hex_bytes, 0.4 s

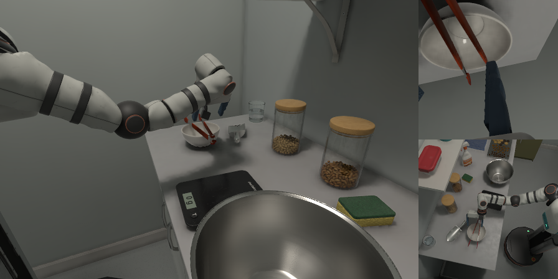R -56 256 748, -26 84 48, -89 -1 -46, 96. Camera 390, -1 42 91, 100 3 0

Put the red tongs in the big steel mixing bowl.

83B7FF8C27FD80080D500
